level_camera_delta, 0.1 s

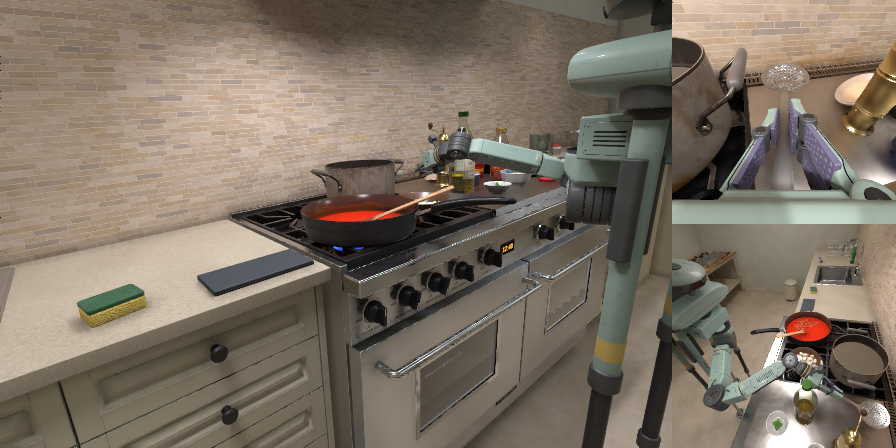R 306 204 1421, -33 39 86, 93 -2 37, 13. Base. Camera 1224, -2 27 96, 100 6 0

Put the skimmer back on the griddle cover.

R512536504504490504487
